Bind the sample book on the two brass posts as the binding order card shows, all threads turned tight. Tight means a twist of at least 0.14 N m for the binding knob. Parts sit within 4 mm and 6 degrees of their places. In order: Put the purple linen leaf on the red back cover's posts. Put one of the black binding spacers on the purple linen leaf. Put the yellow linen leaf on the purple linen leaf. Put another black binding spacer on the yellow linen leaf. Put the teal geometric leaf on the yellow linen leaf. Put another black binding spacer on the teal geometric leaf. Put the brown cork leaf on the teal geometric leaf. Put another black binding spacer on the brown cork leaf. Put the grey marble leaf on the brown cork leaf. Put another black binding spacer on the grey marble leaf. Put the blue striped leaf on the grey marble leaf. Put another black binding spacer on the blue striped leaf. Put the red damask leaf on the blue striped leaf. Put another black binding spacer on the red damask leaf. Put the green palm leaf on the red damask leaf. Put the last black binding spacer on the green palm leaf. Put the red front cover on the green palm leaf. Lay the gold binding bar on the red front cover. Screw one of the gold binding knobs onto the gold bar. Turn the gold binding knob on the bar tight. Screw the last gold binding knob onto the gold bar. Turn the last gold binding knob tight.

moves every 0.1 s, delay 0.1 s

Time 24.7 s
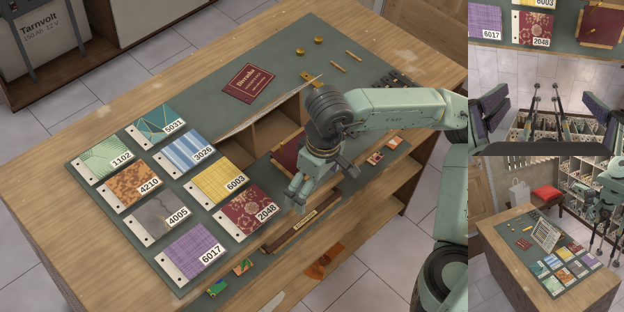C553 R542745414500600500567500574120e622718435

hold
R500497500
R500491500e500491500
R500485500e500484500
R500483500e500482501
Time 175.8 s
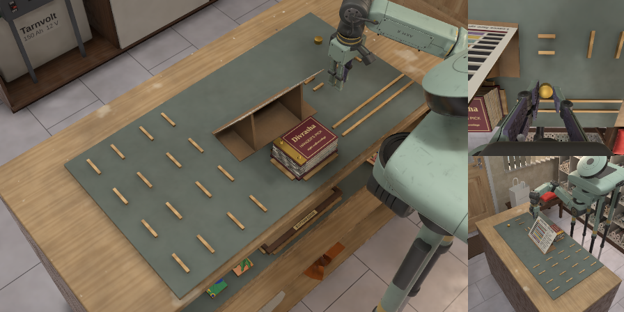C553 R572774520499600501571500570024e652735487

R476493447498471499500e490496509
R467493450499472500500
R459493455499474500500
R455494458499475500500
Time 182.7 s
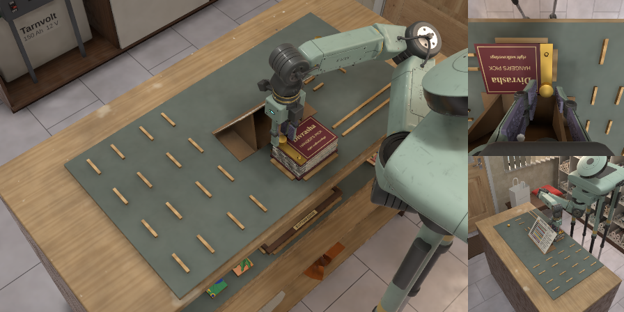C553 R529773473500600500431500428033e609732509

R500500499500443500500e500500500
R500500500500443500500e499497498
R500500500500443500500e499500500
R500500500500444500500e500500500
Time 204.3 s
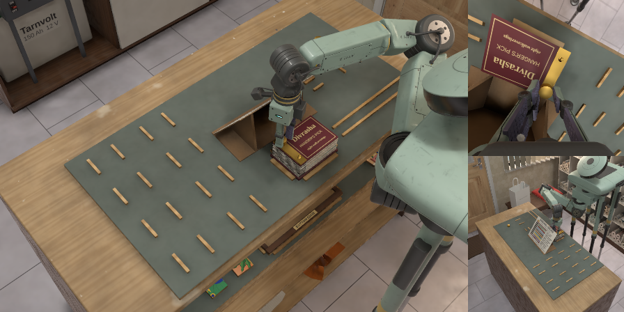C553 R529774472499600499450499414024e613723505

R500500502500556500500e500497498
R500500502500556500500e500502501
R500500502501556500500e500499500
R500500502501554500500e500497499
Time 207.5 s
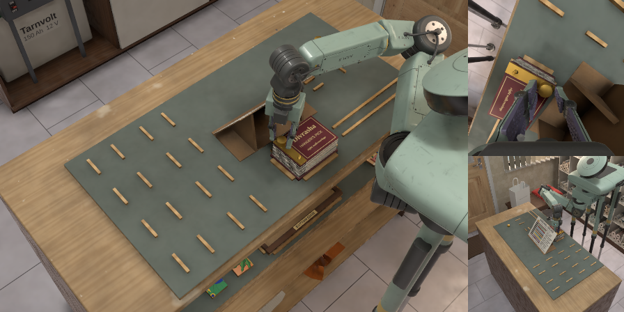C553 R529774472500600500403500524033e612725506

R500500500500459500500
R500501500500468500500e498504501
R500501500500481500500
R500500499501493500500
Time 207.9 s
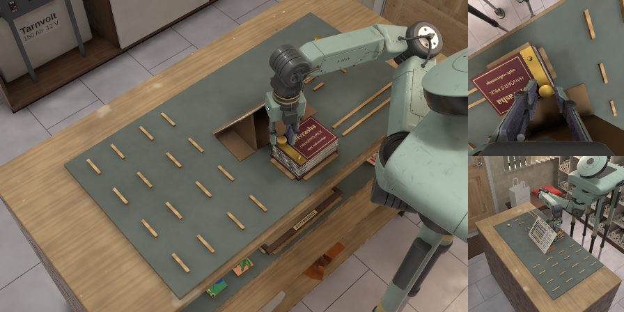C553 R529774472499600500404499471033e610732509

hold
R500500500500500500479
hold
hold
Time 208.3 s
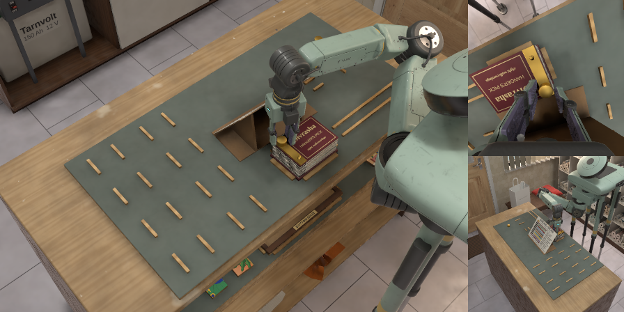C553 R529774472499600500405499469032e610731508

hold
hold
hold
R500500500500502500500
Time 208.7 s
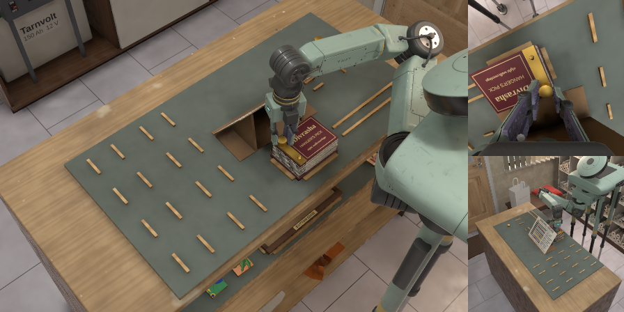C553 R529774472499600500405499469024e610731508

R500500500500512500500
R500500500500524500500
R500500500500536500500
R500500501500545500500e507475488
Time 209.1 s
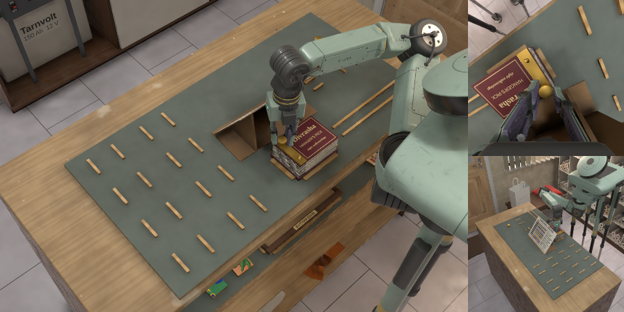C553 R529774472499600500401499489025e611728507

R500500501500549500500e503486493
R500500501500548500500e503489494
R500500501500542500500
R500500501500534500500
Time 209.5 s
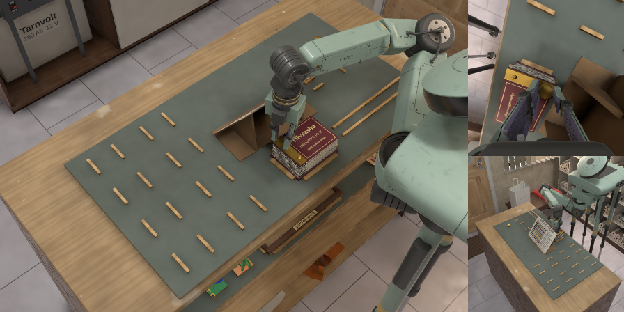C553 R529774472500600500415500552025e613722504

R500499501500519500500
hold
hold
R500499500500509500500e497509506
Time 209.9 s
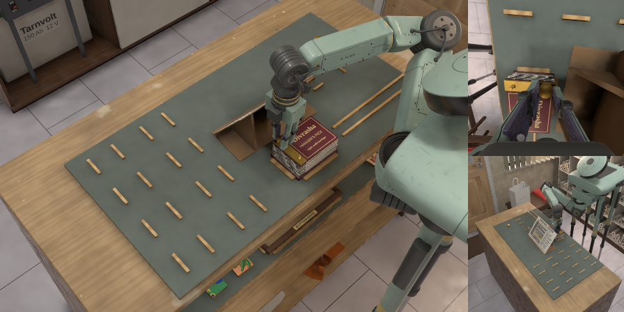C553 R529774472500600500429500571024e615717501

R499499500500516500500e498510507
R500500500500514500500
hold
hold
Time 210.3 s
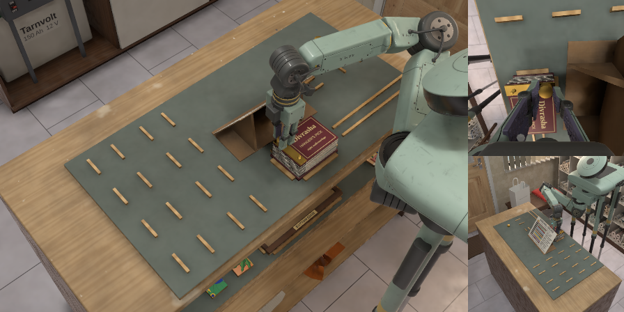C553 R529774472500600500441500581024e614719503

hold
R499500501500500500510
R499500501500500500509
hold
hold
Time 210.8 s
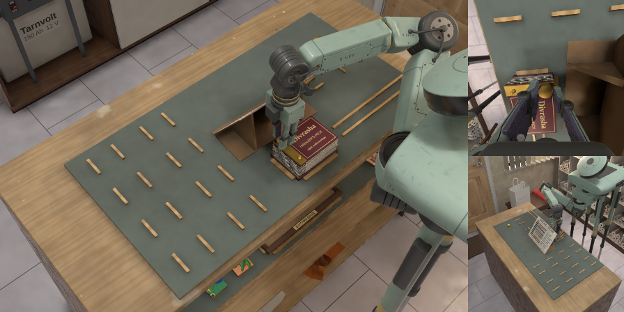C553 R529774472500600500441500581028e614719502

hold
hold
R501495500500500500509
R501487500
R506480505
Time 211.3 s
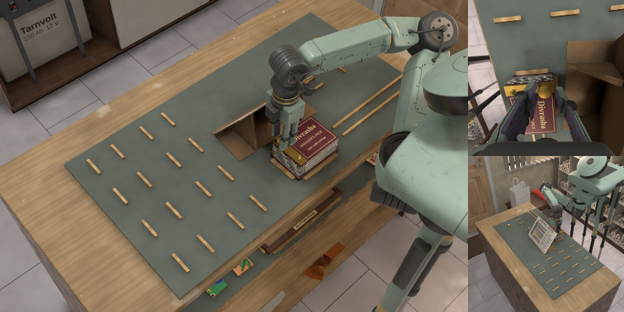C553 R529774472500600500441500581033e614718502

R514478513
R525484522500497500500e529512496
R535492531500490500500e537526498
R541500536500481500500e545528493
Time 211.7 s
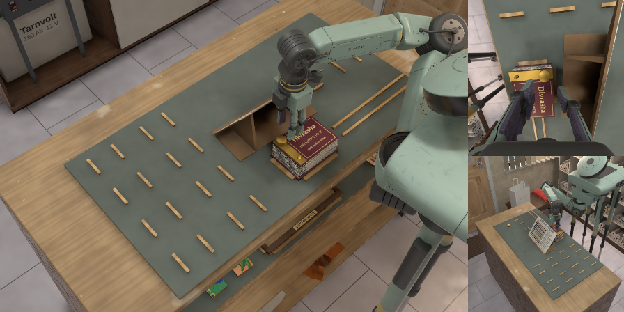C553 R536765479500600500439499579042e625722500

R543505536500474499500e546522486
R544507536500469499500e546514478
R543508536500467499500e543508474
R541508538501465499500e538506474
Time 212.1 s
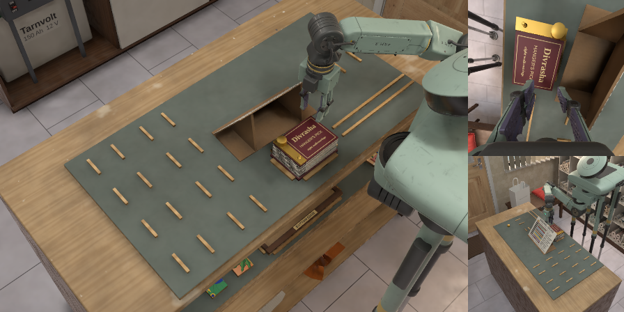C553 R552767491499600500418500557042e639729495

R538508540501464499500e531502475
R532508543501464499500e521501481
R526508546501464500500e512499487
R518508548501465500500e503503498
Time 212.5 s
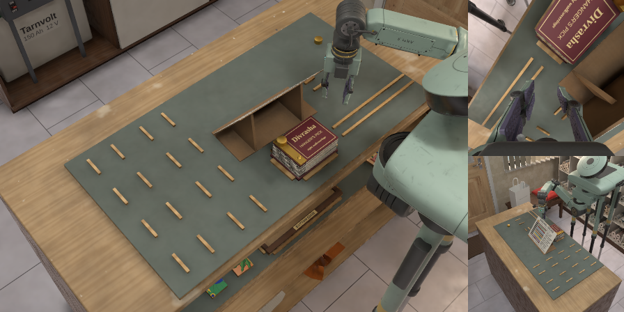C553 R567770507500600500401500510042e652731485

R511508550501465499500e495499505
R504508553501464499500e486504515
R497507555501464500500e479508522
R492508555501465500500e475504523
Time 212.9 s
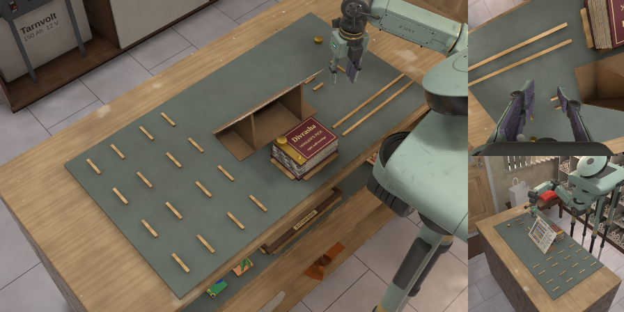C553 R573773528500600500408500462042e651732487

R489508555501467500500e472497521
R488507555502467500500
R488507555501467500500
R487507556501466499500
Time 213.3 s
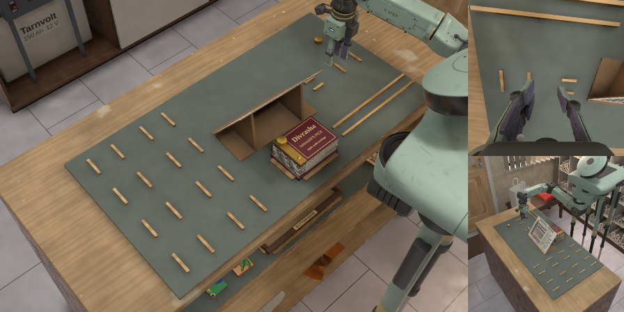C553 R570776553499600499440499420042e637734499

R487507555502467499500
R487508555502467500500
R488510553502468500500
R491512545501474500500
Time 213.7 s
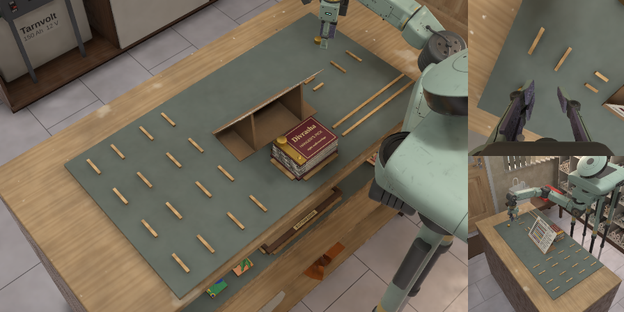C553 R566779575500600499482499402042e619738508

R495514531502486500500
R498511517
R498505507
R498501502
